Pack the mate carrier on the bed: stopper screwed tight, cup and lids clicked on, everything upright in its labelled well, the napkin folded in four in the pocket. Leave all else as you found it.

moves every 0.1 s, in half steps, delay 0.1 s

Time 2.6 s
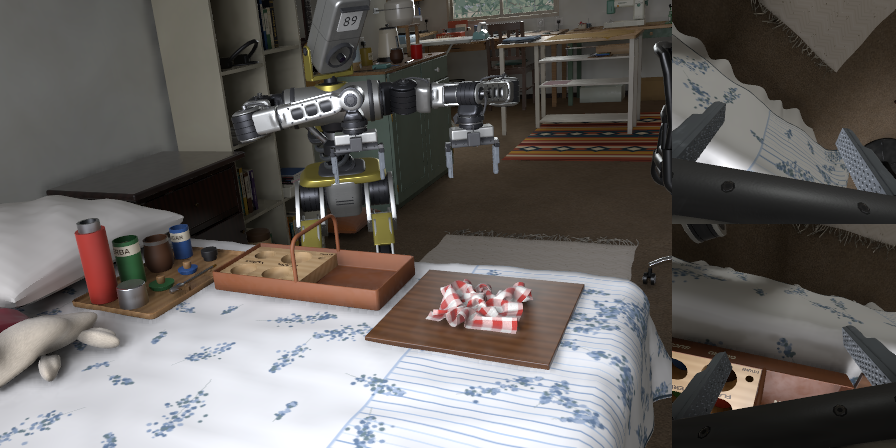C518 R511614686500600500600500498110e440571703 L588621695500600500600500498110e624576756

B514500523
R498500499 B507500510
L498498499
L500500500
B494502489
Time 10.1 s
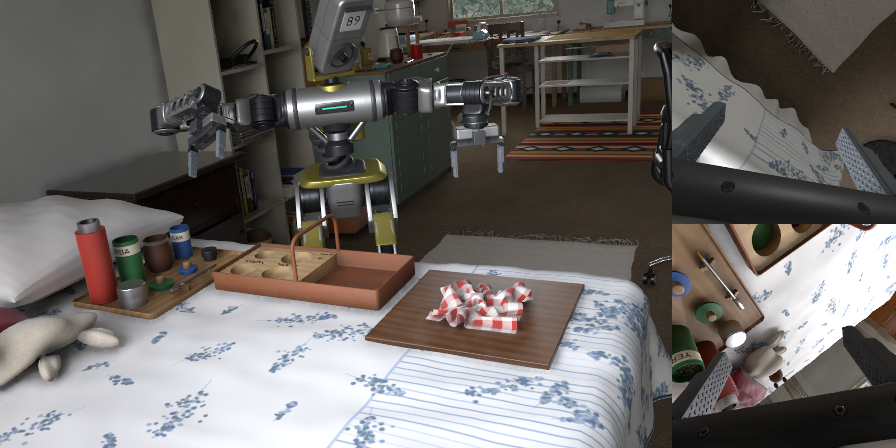C518 R411591675497575434575458449110e368570765 L590620695500600500600500499110e626576757

R481524562535502509500
R485520559534500507500
R486516555532500508500
R488510552530500507500
R490508548526498505500
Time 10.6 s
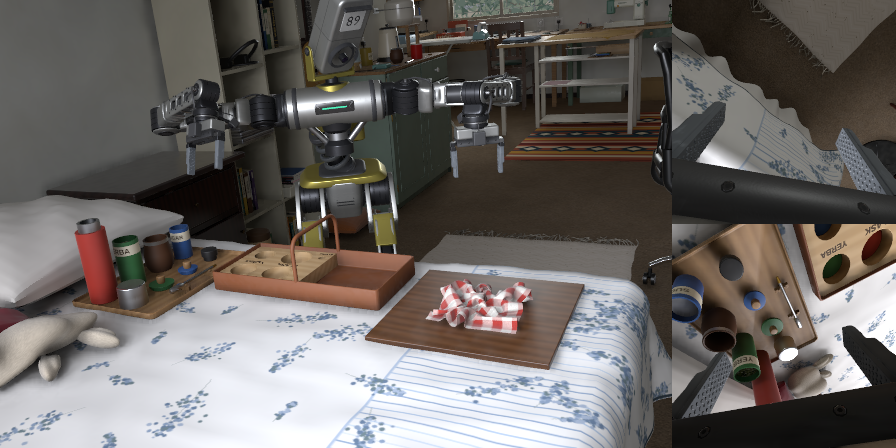C518 R407597692489591461576482438110e368570766 L590620695500600500600500499110e626576757

R492506542522498505500
R494504537518498504500
R496502529516498503500
R494500524514498504500
R497500516510498502500
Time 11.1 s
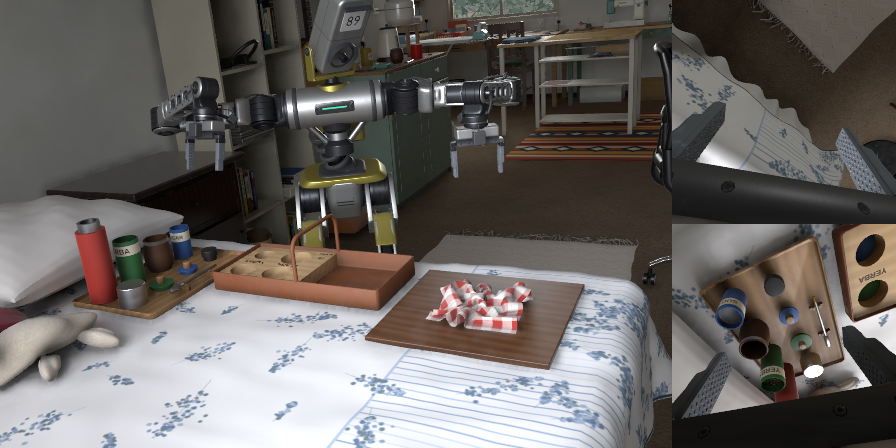C518 R404598702486597478578497437110e368570766 L590620695500600500600500499110e626576757

R498500510
hold
hold
R497500497502500501495
R481500485499500502500
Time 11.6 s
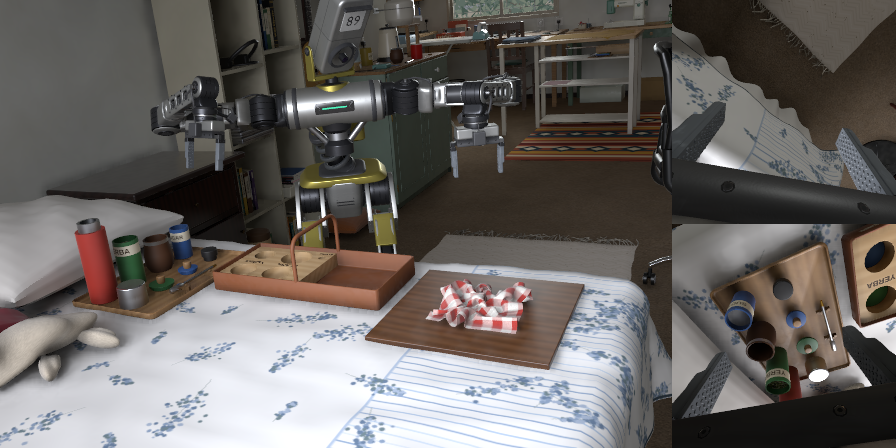C518 R404598704485597481578500438110e368570766 L590620695500600500600500499110e626576757

R464498468497500503500
R445498451494498504500
R431498439493498506500
R426496436493498506500
R425496434490498507500
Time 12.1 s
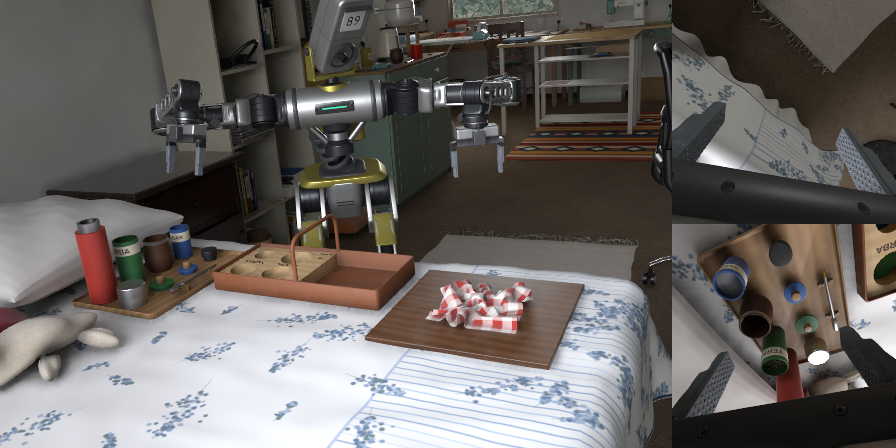C518 R388598690482596477579500439105e368570764 L590620695500600500600500499110e626576757

R425496434490498507500
R425496434490498507500
R425494434490498507500
R425494434492498508500
R425496434492498508500
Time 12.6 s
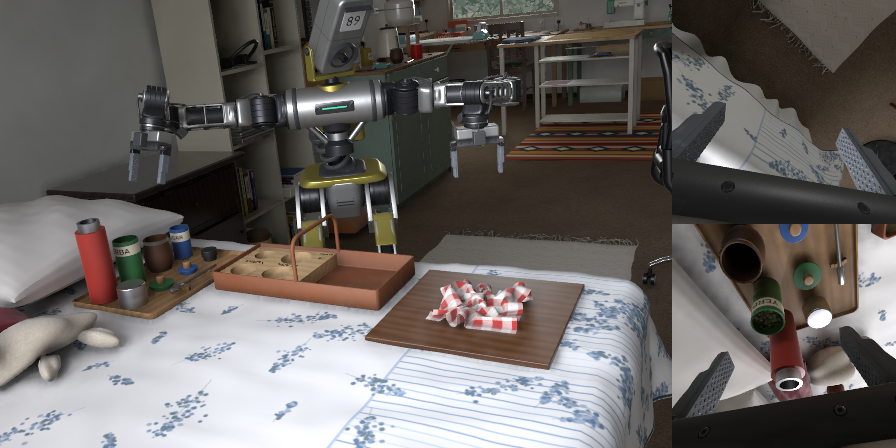C518 R369597674478593470580500440105e369569759 L590620695500600500600500499110e626576757

R425496434490498507500e511486461
R426494434490498507500e513484460
R432492437490498507500
R446496450493498506500
R461498465494500504500
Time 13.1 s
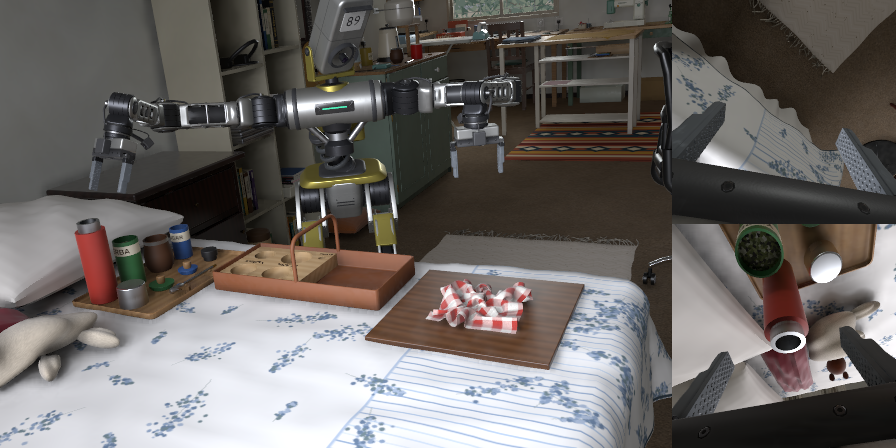C518 R350596656474589463581500442105e373565747 L590620695500600500600500499110e626576757

R480496480
hold
R500500500499500502500
R500500500
R499504497
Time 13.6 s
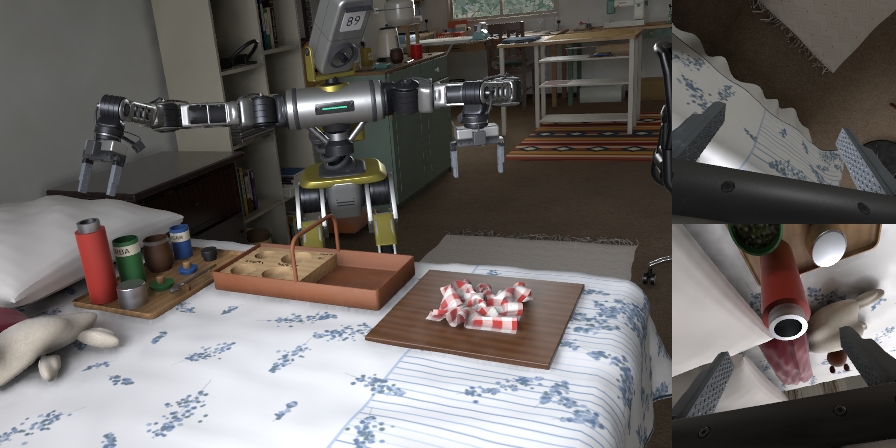C518 R346595653472588461581500442105e374565743 L590620695500600500600500499110e626576757

R495526491
R492552483500498500500
R487572475
R484582471
R483574475
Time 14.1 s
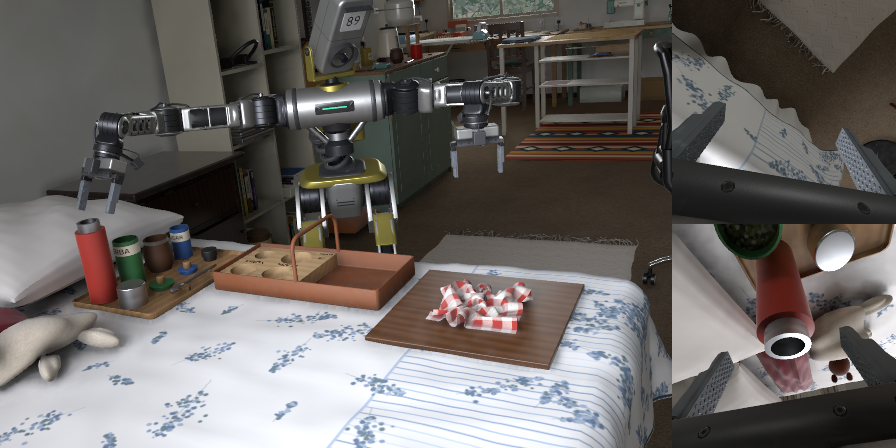C518 R344608648472588461582500442105e375567740 L590620695500600500600500499110e626576757

R486556478
R487544481
R489538484
R493522490
hold
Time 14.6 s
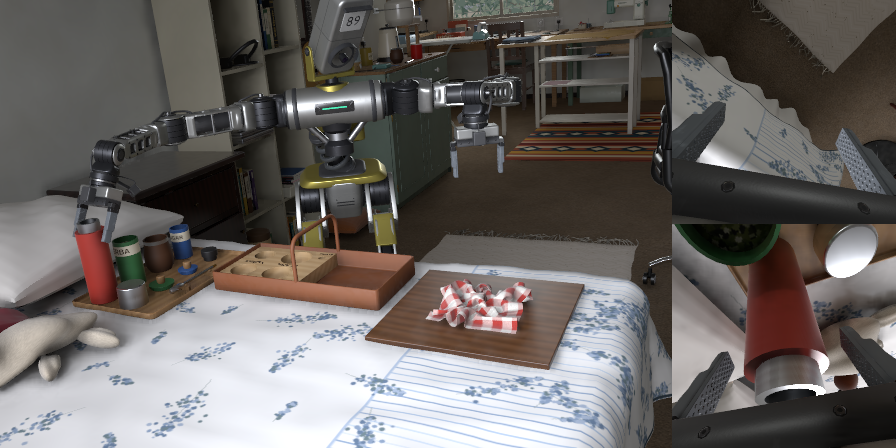C518 R340622643472588461582500442105e379573733 L590620695500600500600500499110e626576757

hold
hold
R500500500500500500460 L500500500500500500492
R500500500500500500460
R500500500500500500460
R500500500500500500460
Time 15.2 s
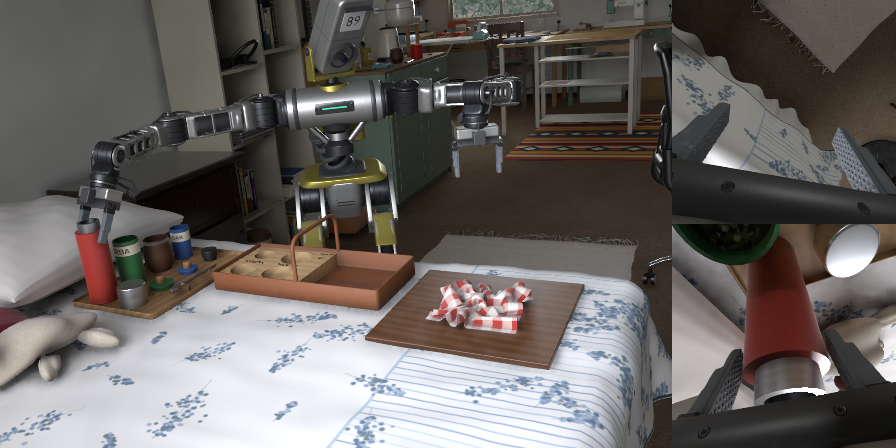C518 R340622643472588461582500443071e379573733 L590620695500600500600500499102e626576757

R500496500500500500490 L496500500
R500472500500500500490e502480501 L472498494493504501500
R503442499500500500490e502474501 L444496488483510503500
R516422498500496500500e501472503 L417494485478512505500
R534422498500490500500 L399492481473514506500
